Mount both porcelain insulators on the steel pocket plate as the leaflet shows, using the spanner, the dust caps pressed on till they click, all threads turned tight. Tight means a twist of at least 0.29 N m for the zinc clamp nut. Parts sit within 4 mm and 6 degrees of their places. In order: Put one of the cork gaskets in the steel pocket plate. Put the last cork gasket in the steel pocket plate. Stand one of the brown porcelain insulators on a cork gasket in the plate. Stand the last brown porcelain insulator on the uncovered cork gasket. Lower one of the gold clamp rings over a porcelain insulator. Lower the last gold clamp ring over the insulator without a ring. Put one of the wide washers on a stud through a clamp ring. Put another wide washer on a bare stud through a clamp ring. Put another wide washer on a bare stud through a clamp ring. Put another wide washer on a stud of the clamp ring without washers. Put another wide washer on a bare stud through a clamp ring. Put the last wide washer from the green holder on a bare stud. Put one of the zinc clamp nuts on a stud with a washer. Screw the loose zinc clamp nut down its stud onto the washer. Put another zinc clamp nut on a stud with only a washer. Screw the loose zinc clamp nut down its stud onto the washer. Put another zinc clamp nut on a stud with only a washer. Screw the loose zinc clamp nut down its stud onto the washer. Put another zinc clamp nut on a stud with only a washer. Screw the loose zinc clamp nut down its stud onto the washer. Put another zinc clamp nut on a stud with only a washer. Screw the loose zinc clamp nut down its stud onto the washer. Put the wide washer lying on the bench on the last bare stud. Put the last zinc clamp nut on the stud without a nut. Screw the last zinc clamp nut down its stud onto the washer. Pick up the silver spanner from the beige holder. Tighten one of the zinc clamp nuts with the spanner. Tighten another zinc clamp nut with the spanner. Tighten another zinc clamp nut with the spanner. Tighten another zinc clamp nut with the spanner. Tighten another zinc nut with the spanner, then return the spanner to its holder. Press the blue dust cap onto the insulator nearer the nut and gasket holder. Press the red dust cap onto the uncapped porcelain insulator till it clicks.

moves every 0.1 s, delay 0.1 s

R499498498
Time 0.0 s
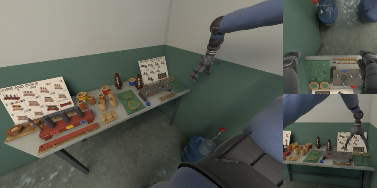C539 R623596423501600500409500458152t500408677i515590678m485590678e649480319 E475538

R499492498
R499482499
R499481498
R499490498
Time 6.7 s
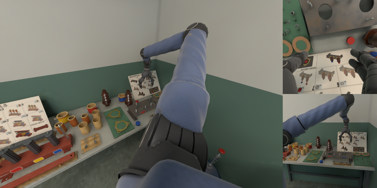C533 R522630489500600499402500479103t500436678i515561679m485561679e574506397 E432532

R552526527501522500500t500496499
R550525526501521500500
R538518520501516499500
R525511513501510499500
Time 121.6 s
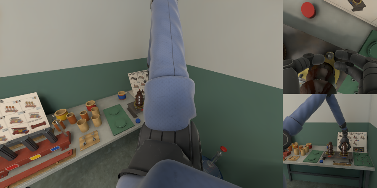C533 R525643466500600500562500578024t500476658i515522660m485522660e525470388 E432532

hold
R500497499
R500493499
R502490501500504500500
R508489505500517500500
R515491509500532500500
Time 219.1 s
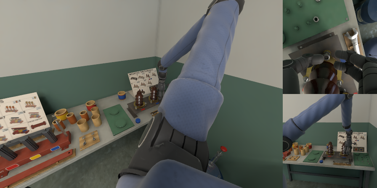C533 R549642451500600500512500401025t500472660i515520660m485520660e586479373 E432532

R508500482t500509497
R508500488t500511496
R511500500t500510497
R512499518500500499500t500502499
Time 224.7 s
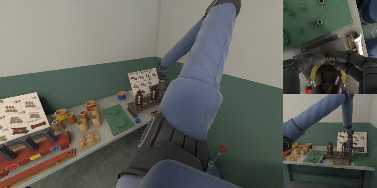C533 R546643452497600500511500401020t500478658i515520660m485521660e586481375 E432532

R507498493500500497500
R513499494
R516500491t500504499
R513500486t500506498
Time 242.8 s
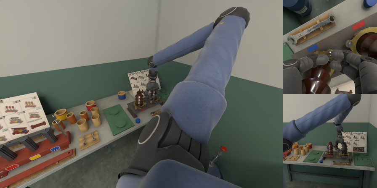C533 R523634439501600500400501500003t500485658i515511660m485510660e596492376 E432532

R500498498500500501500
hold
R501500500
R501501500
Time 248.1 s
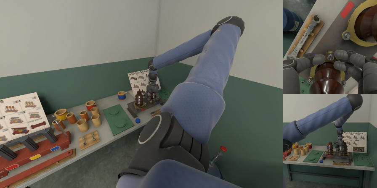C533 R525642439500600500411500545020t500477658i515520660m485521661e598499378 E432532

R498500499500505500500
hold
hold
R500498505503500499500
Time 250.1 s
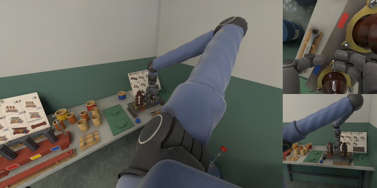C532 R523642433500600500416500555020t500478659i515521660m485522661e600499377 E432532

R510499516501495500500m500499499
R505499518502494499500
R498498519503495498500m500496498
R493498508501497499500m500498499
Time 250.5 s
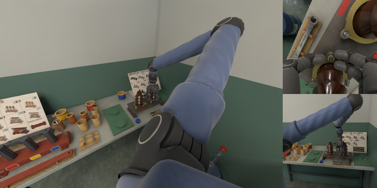C533 R524642441501600502412500548020t500478659i515520660m485521660e597500379 E432532

R491498496498500501500
R489499491498505502500m500500501
R485500493500508501500t500503499
R483500499
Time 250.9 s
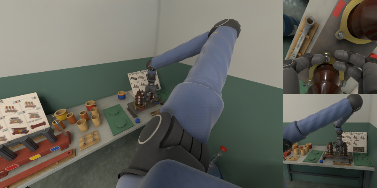C533 R520642439500600500415500553025t500473660i515520660m485520660e597501381 E432532

R483500504t500507498
R486500500500501500500t500509497
R493500491500502500500t500509497
R507500478t500503499
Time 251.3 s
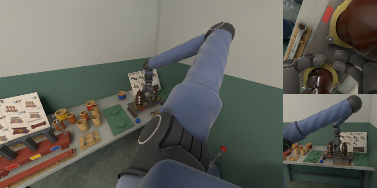C533 R516643436500600500417500556017t500481658i515521660m485520660e596503383 E432532

R519498473t500498500
R520497479t500497501
R514498490
R507499504
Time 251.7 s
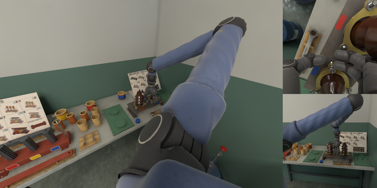C532 R522642430500600501417500555019t500479658i515521660m485520660e600499377 E432532

R503499514
R505499516500497500500
R510499516500495499500
R505499518502494499500
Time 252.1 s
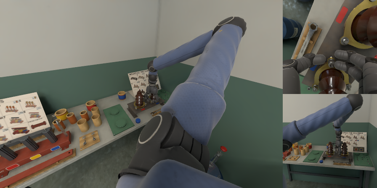C533 R525642438501600501414500551020t500478658i515521660m485522661e599499378 E432532

R498498520504495498500m500497498
R493498508501497499500m500499499
R492498496498500501500
R489499491498505502500
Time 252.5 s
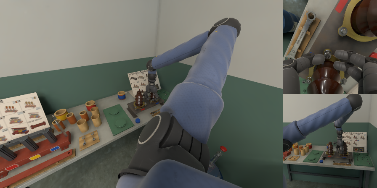C533 R523642441501600501413500549023t500475659i515521660m485520660e597500380 E432532

R485500492499508501500t500503499
R483500499
R483500505t500507497
R486500499500501500500t500509497
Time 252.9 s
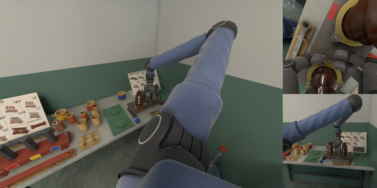C532 R516642440500600500416500554023t500475659i515521660m485520660e595503383 E432532

R492500491500502500500t500511496
R506500478t500503499
R519498472t500498500
R520497478t500497501
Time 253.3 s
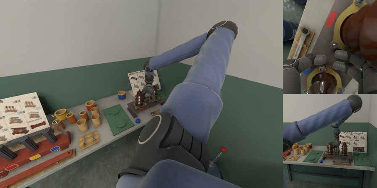C533 R519643432501600500417500555017t500480657i515521660m485520660e598500379 E432532

R515498489
R508499504500500500500t500499501
R502499515
R505499516500497500500
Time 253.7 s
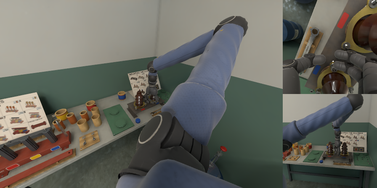C532 R523642434500600500416500555020t500478659i515520660m485522660e600499377 E432532

R511500516500495500500
R507500512500494500500m500498500e498506505
R501499509500495500500
R498498505500497500500m500498500
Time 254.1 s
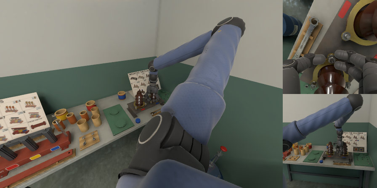C533 R525643439500600500412500548020t500478659i515520660m485521660e599500378 E432532

hold
hold
hold
R499498505503500499500
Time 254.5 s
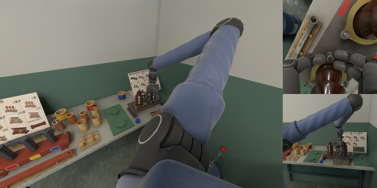C533 R525642439500600500412500547020t500478659i515520660m485520660e599500379 E432532

R497498510504500498500
R494499504501500499500
R492499495498501501500
R489500491498505502500
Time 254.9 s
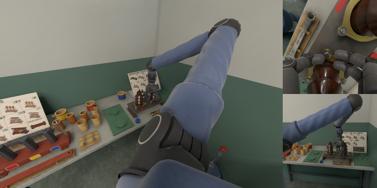C533 R523642441501600501412500548023t500475660i515520660m485520660e597501380 E432532

R485500492499508501500t500504499
R483500499t500506499
R482501504t500508497
R485500499500501500500t500510496
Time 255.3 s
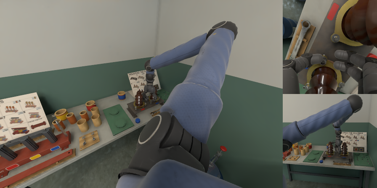C532 R517642440500600501416500554025t500473661i515520660m485520660e596503383 E432532

R492501491500502500500t500510496
R507501478t500502499
R519497473t500498501
R520496478t500497502
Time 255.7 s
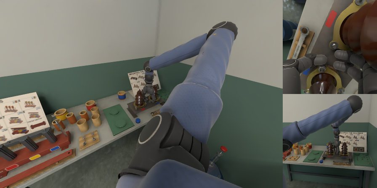C533 R520642431500600501417500556018t500480658i515520660m485520660e599501379 E432532

R514498489t500497501
R507500504
R503499515t500499500
R505499516500497500500m500501500
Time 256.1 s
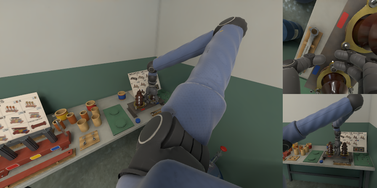C533 R523642433500600500417500555020t500478659i515520660m485520660e600500378 E432532

R510499516500495500500
R505499517502494499500
R498498519504495498500m500497499
R493498509501497499500
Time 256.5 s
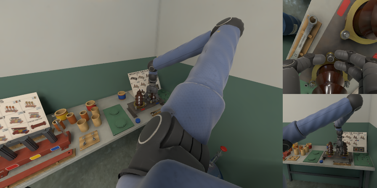C533 R524643441501600503412500548020t500478659i515520660m485521660e597500379 E432532

R492498497498500501500m500499500
R489499492498505502500
R485500492499508501500t500503499
R483500498t500505499
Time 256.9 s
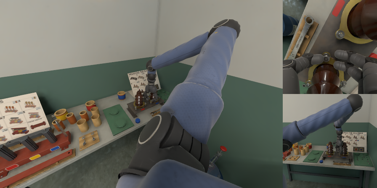C533 R519642439500600500416500554025t500473660i515520660m485520660e596502381 E432532

R483500504t500508498
R486500500500501500500t500509497
R492501491500502500500t500510497
R506500478t500502499
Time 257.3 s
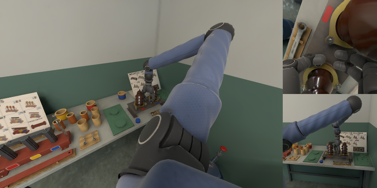C533 R515643438500600500417500556017t500480658i515520660m485520660e596504383 E432532

R519497472t500498501
R520496478t500497501
R514498489
R507500504i500500501
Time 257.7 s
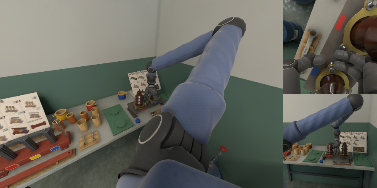C532 R522643430500600501417500556019t500479659i515520660m485520660e600499377 E432532

R503500515
R505499516500497500500
R510499516501495499500
R505499517502494499500
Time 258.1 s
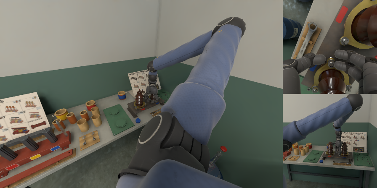C533 R525643437500600501414500552020t500479659i515521660m485522661e599499378 E432532

R498498519503495498500m500498499
R494498509501497499500
R492498496498500501500
R488499491498505502500
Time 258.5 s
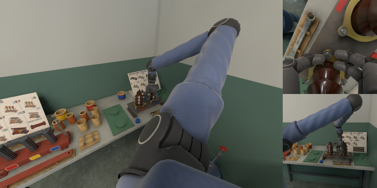C533 R523643441501600501412500548022t500476659i515521660m485520660e597500380 E432532

R485500493500508501500
R483500499500505500500t500505498
R483500504
R486500500500501500500t500509497
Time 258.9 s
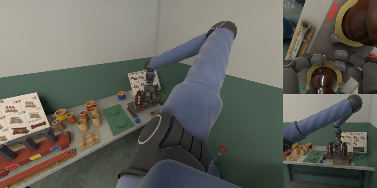C532 R517643440500600500416500554025t500473660i515521660m485520660e595503384 E432532

R492500491500501500500t500509497
R506500478500501501500t500503499
R519498472t500499501
R520496479t500497501
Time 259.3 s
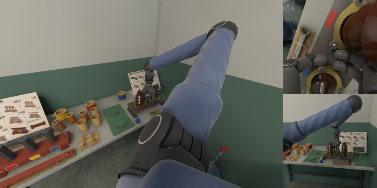C533 R519643432500600501417500556018t500481658i515521661m485520660e599500379 E432532

R514497489
R507500503
R503500514
R505499516500497499500
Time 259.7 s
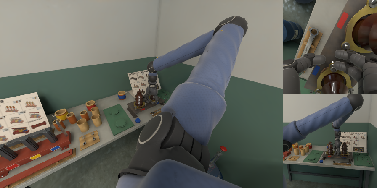C533 R523643433499600500417499555020t500478658i515521660m485520660e600499377 E432532

R511499516500494499500
R506499512500494500500
R501498509500495500500e497507507
R498498504
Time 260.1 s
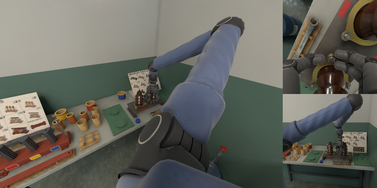C533 R525643439500600500412500547020t500478658i515521660m485521660e598500379 E432532

hold
hold
R500498499
R500498501501500500500
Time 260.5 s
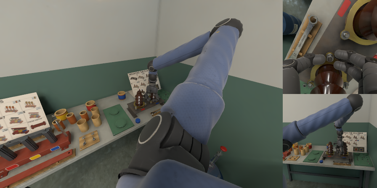C533 R524643439500600500412500548020t500478658i515521660m485521660e598500379 E432532

R499498506503500499500
R498498509504500498500
R495499503501500500500
R493499495497501502500
